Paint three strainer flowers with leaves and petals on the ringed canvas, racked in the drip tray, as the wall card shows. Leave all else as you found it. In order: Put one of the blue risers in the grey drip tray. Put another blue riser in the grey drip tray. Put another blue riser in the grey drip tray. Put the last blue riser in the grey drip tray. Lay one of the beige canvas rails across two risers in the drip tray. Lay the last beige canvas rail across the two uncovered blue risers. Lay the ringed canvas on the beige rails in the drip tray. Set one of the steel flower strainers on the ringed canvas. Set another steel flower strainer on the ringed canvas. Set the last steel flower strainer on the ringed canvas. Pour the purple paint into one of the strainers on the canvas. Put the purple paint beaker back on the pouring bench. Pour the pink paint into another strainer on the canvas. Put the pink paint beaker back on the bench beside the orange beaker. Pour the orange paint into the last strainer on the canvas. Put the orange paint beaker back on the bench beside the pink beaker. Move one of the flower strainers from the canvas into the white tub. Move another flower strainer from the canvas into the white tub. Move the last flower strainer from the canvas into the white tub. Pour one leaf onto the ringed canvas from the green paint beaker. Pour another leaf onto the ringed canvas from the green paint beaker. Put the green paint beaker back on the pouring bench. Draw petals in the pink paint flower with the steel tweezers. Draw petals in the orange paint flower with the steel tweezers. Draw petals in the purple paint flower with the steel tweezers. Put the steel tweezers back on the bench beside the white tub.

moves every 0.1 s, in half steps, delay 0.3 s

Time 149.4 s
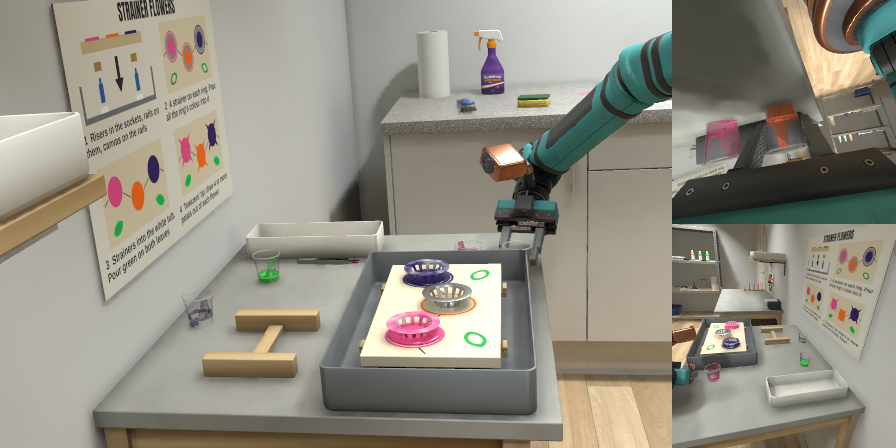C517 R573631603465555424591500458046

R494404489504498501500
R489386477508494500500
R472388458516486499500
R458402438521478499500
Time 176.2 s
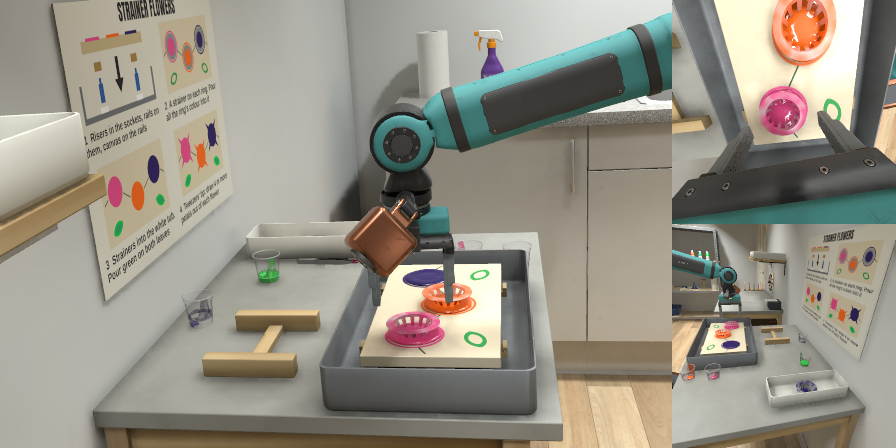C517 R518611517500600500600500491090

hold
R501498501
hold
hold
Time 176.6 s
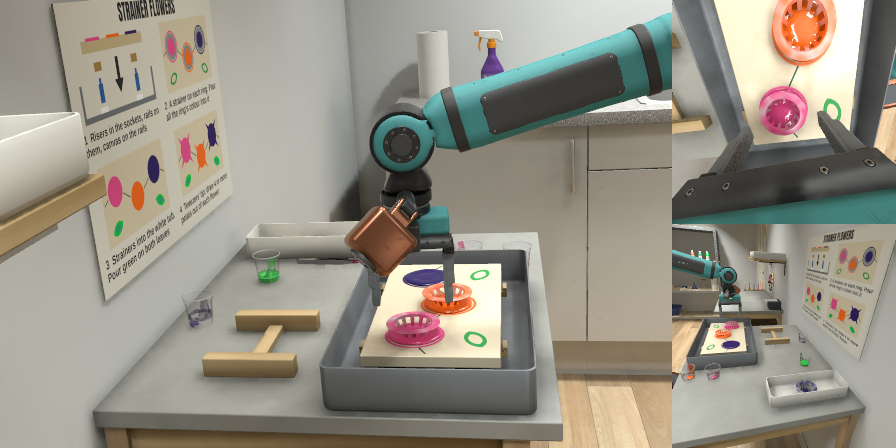C517 R518611517500600500600500491090

hold
R501518501499498501500
R501540501
R501554501
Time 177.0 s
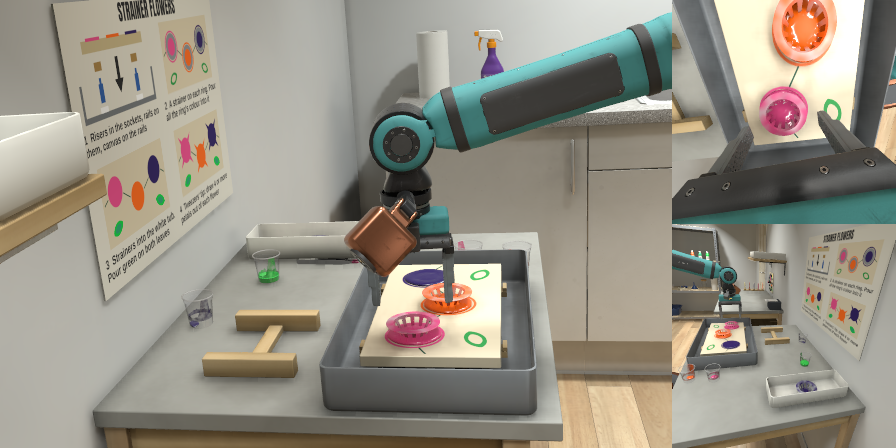C517 R518611517500600500600500491090

R500552500
R500532500
R500516500
hold
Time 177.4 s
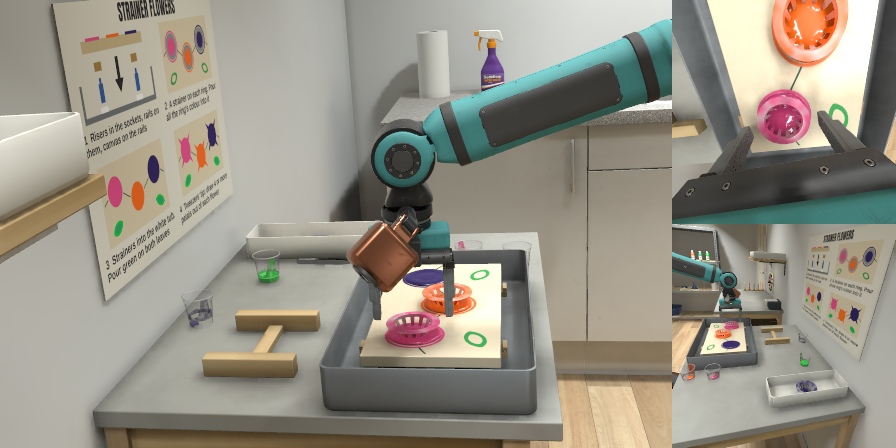C517 R518619517500600499600500492090

hold
R503498500501500501480
hold
hold
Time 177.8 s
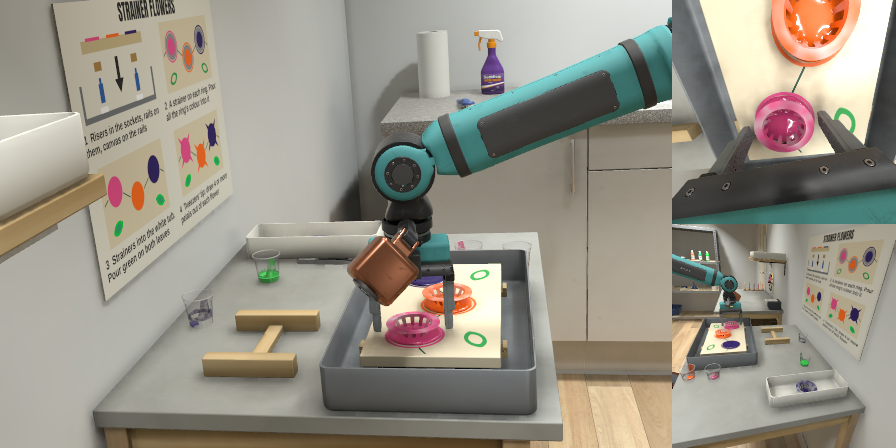C517 R518621517500600499600500492090

hold
hold
hold
R500492500500500500504
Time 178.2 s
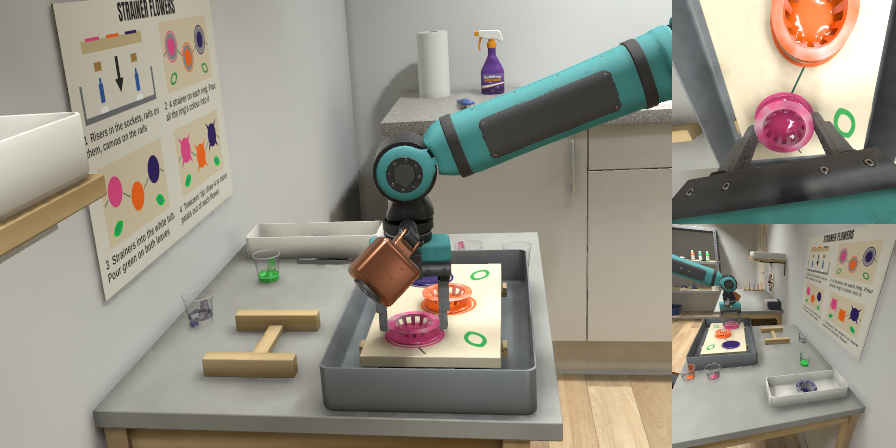C517 R518621517499600500600501492073

R500488500
R500484500
R503484500
R503484500
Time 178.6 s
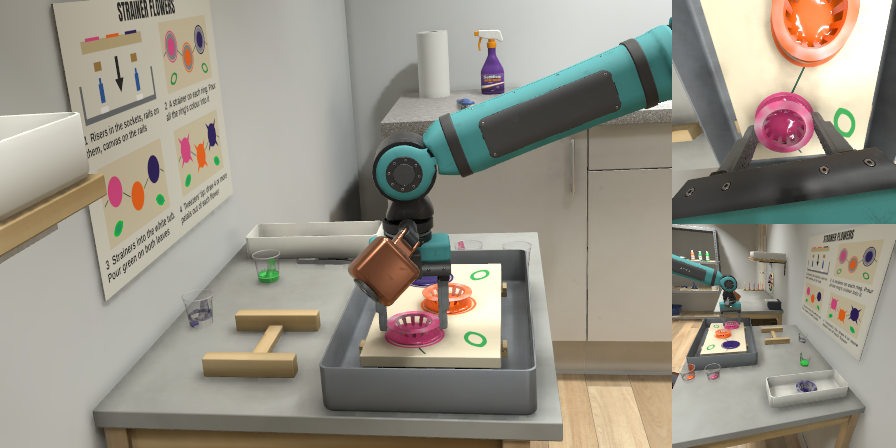C517 R518620517499600500600501492073

R503486500
R503486500
R501484501
R501476507500504500500
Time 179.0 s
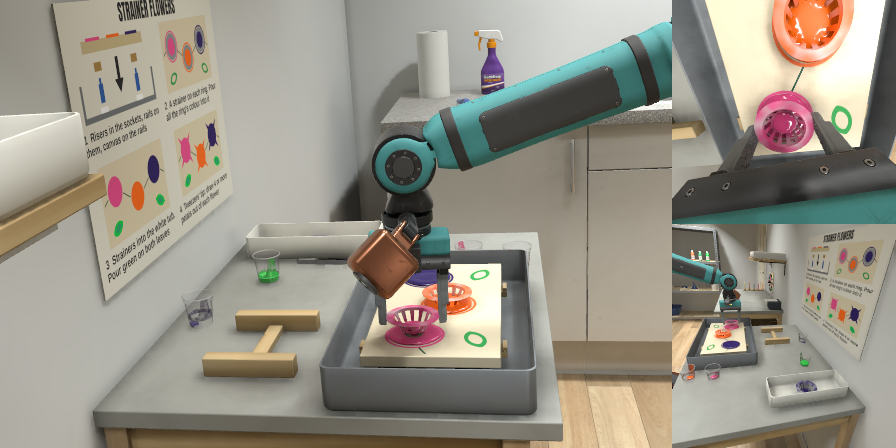C517 R518618517499600500600501492073

R499472518500510500500
R496478550500526500500
R490488581500544500500
R486496610500558500500
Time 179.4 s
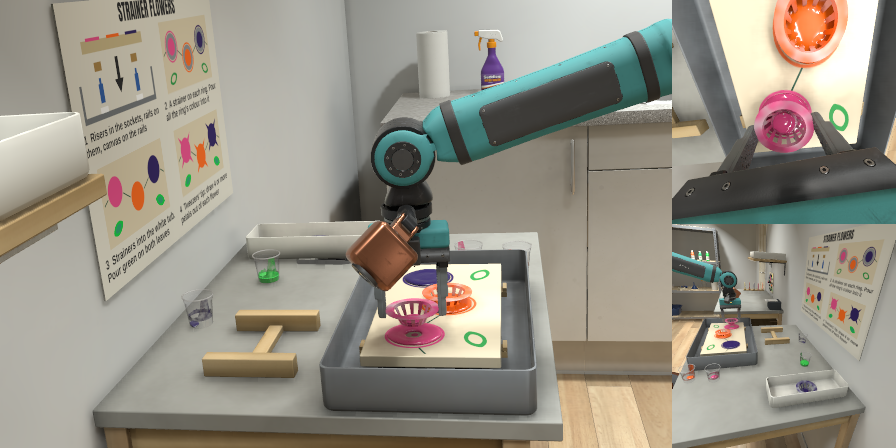C517 R518615518499600500599500490073

R485498626500566500500
R483496633501570501500
R485496634503572500500
R485498634503570500500
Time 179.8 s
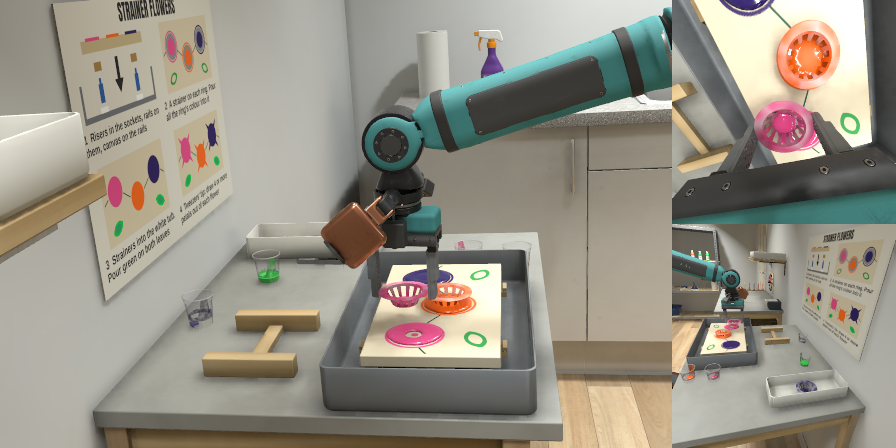C517 R515614534500600499592500460073

R485498634503570500500
R483498636503570500500
R485498634503572500500
R485496634503572500500
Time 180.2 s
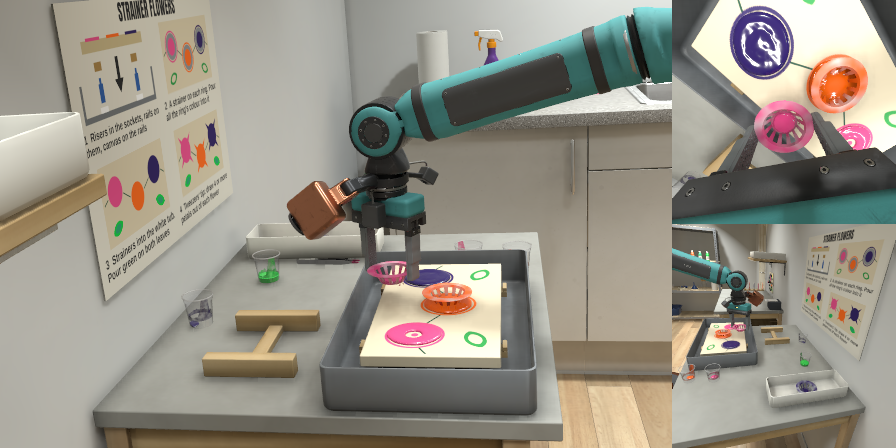C517 R512613558500600499567500426073

R485498634503572500500
R483498633503570500500
R483498633503570500500
R483496633503570500500
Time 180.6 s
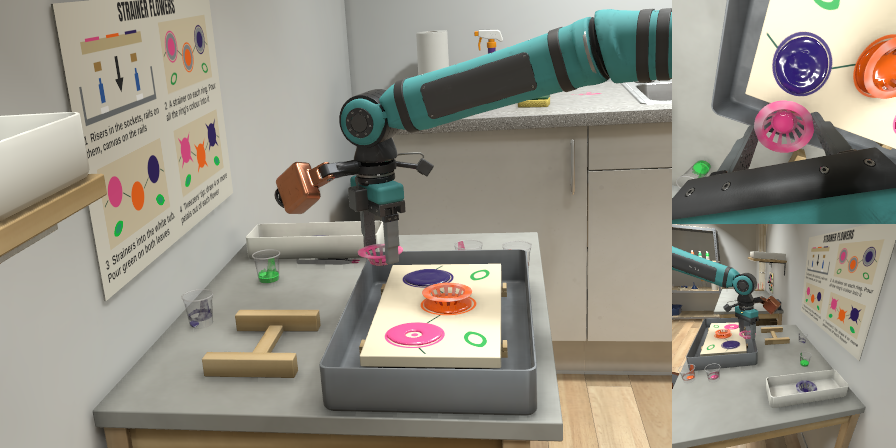C517 R509613581500600500529500404073

R483496633503572500500
R483496633503572500500
R483498633500572500500
R483498633500570500500
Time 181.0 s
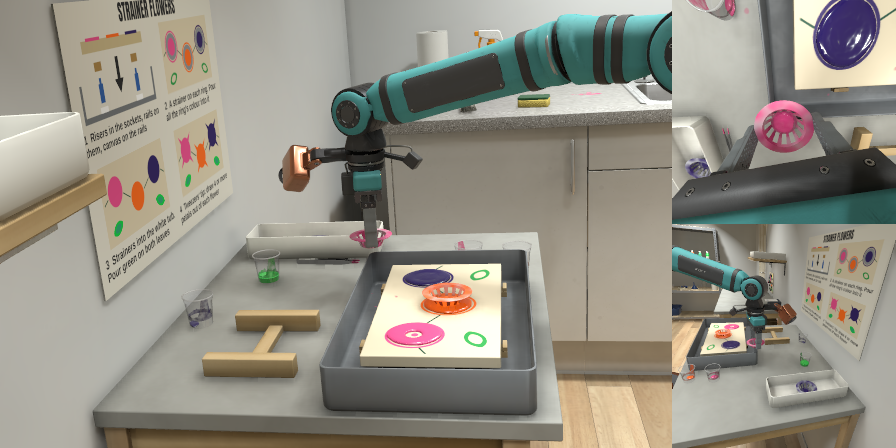C517 R507613601500600500493500400073

R483498633501570499500
R483496633503570500500
R483496630503570500500
R485498623503568500500
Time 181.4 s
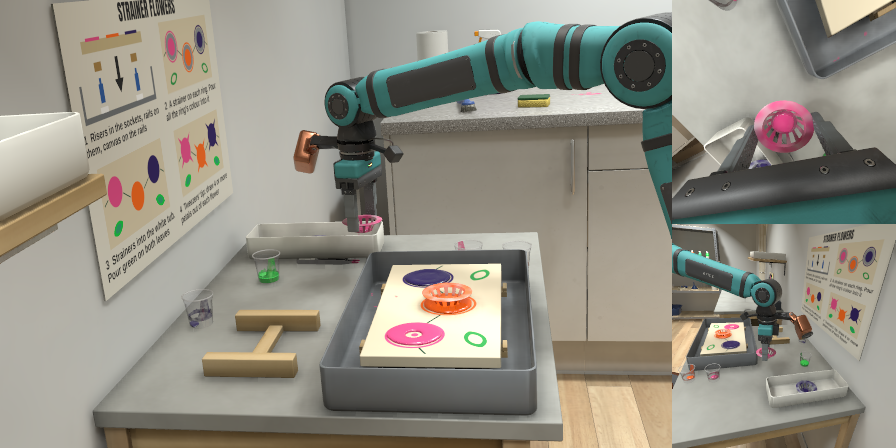C517 R503613628500600499447500415073

R486504610501560499500
R490518581501544499500
R494530548500526500500
R499526518
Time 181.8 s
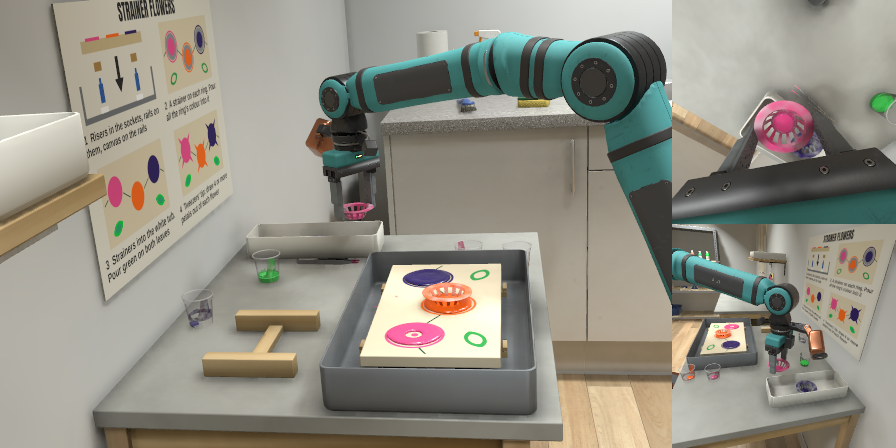C517 R500614649500600500417500444073

R501512504501504501500
hold
R501498499
hold
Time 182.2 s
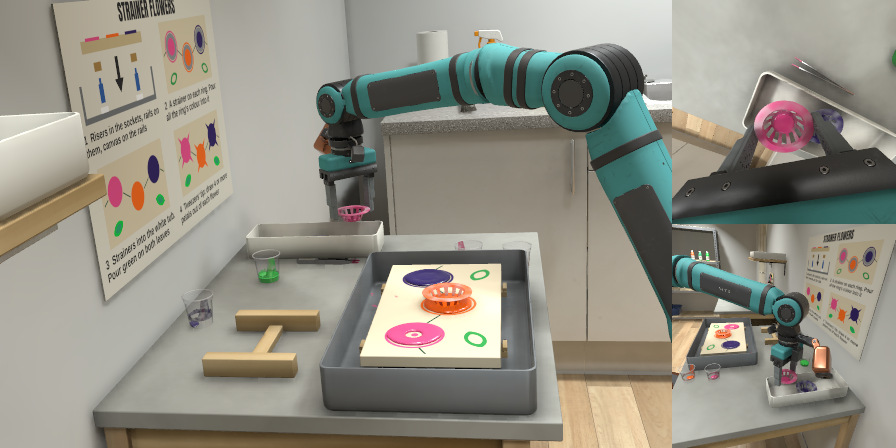C517 R499618656500600500411500454073

hold
hold
hold
hold
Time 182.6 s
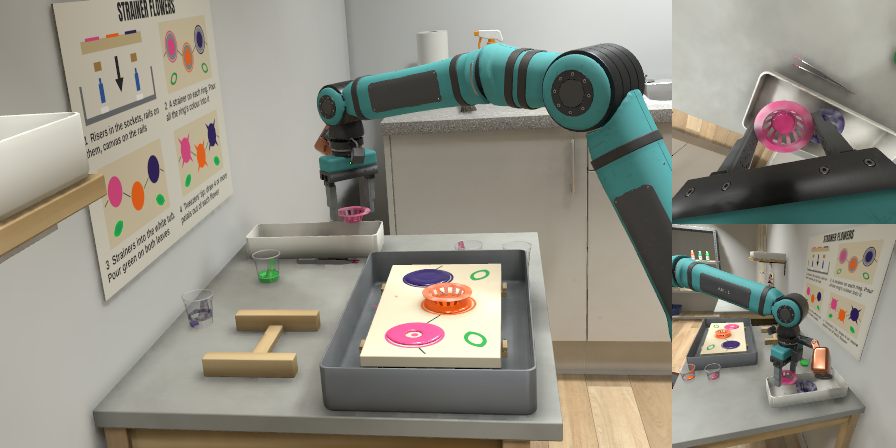C517 R499618656500600500411500454073

hold
R501494496
hold
hold
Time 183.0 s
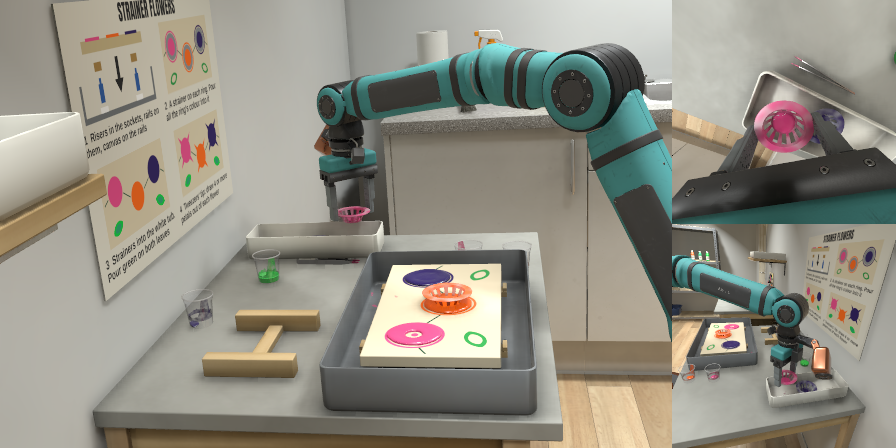C517 R499618656500600500411500454073

hold
hold
R500518497
R497540497
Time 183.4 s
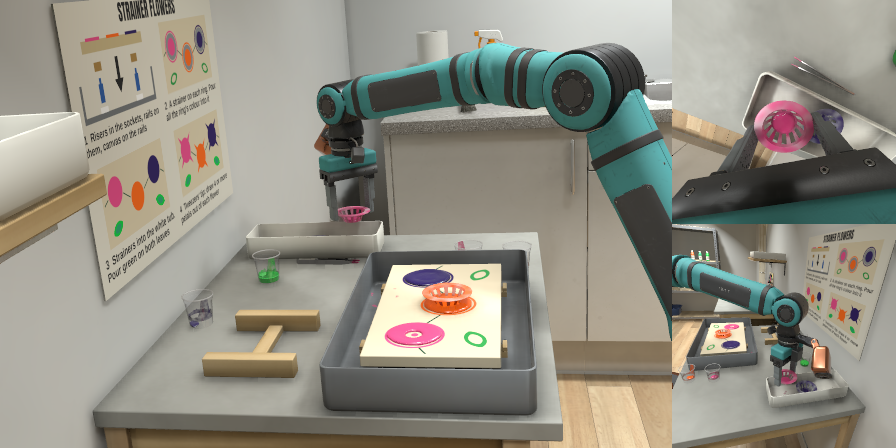C517 R499618656500600500411500454073

R497560497
R500564497
R500558497
R501548499
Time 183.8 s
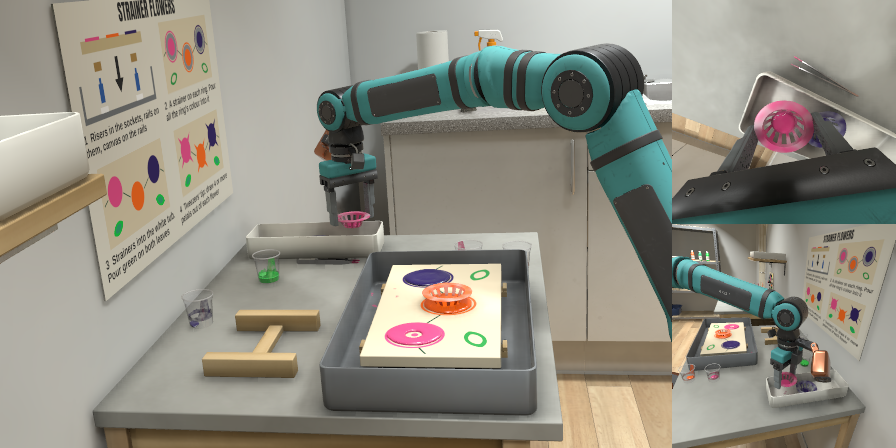C517 R499624656500600500411500454073

R501530499
hold
hold
hold
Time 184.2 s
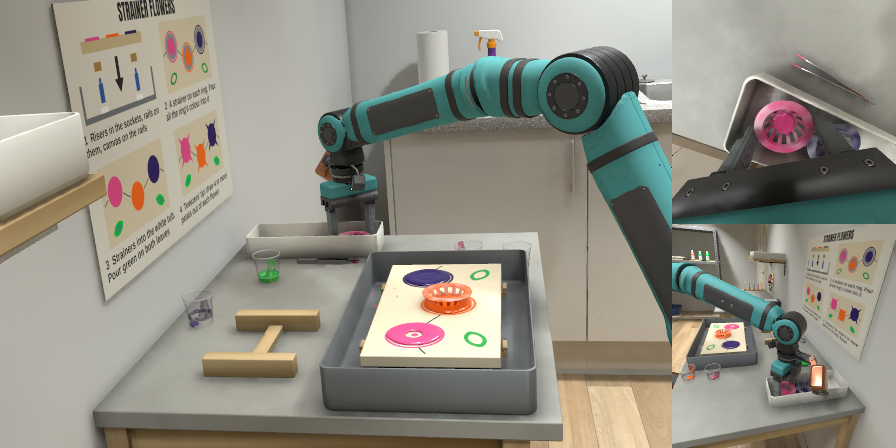C517 R499633656500600500411500454073

hold
hold
hold
hold
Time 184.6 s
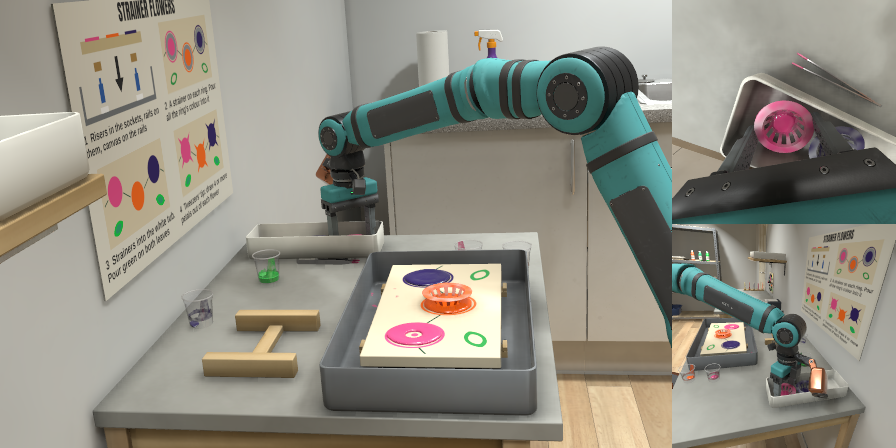C517 R499634656500600500411500454073

R501498496500500500510
R501498499500500500508
hold
R501496499
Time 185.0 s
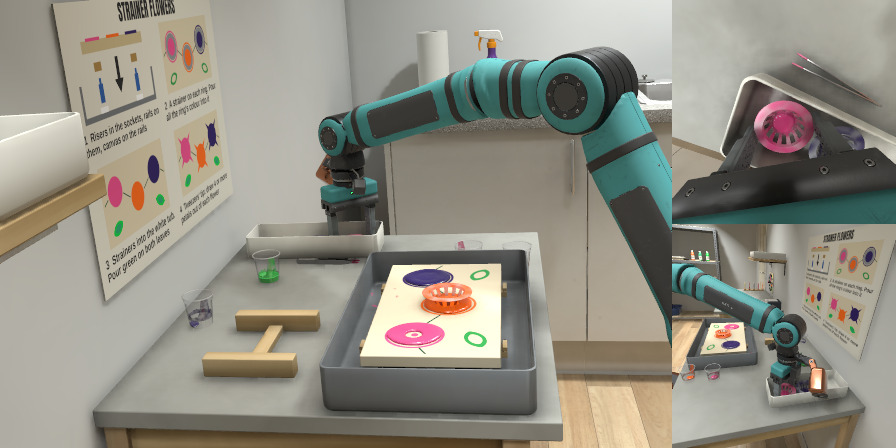C517 R499634656500600500411500454083

hold
hold
hold
R501492499
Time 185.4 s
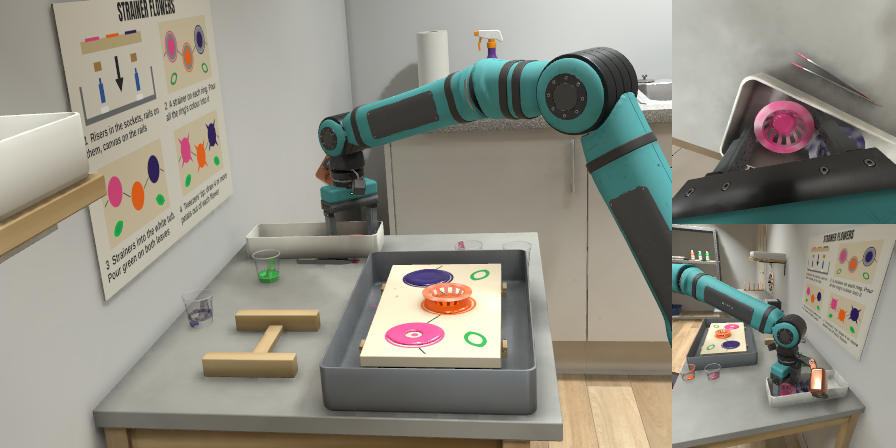C517 R499634656500600500411500454081

R503468497
R504438493
R514408475500498500500
R524396453500496500500
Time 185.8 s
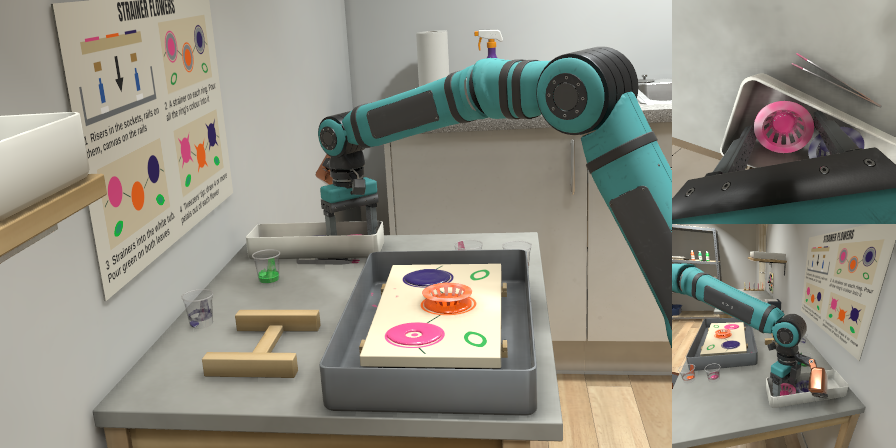C517 R499633655500600500411500454081

R540412421500492500500
R551436398500490500503
R559466381500488500500
R562482376500488500500
